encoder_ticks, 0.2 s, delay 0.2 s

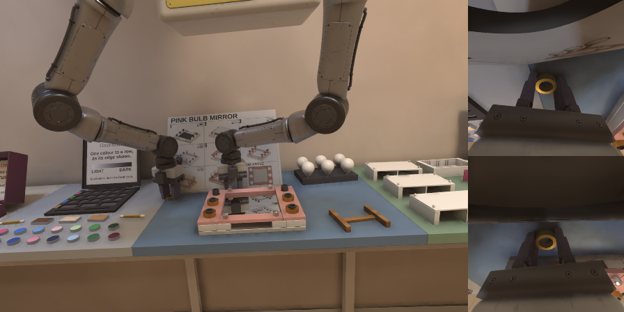R joints 10 1 -66 76 10 -79 54, 262 67 15, 0 0 -100, 17 -99 0, 32. L joints -6 42 -44 98 26 -65 22, 253 286 15, 1 0 -100, -35 -94 0, 33. Torso joints 647. Base. Camera -645 -13 361, 97 7 -24, 6 -100 -8
2163,2059,1297,2913,2158,1144,2663,32,1980,2521,1549,3168,2346,1310,2298,33,647,0,0,2048

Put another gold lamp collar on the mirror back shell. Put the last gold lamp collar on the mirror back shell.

2161,2077,1296,2976,2163,1098,2654,0,1975,2532,1545,3214,2340,1281,2303,0,647,0,0,2048
